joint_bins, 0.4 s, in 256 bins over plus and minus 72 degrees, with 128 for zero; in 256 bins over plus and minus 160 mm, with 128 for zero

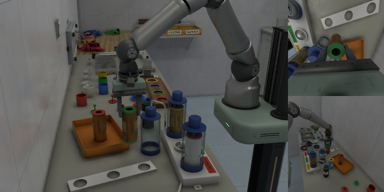R joints -26 31 -7 93 5 56 -77, 550 195 191, -1 0 -100, 100 8 -1, 54. Torso joints 581. Base. Camera 635 1209 660, -12 -92 -37, -99 13 0

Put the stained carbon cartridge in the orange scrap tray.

143 147 129 101 129 137 115 101 128 128 128 128
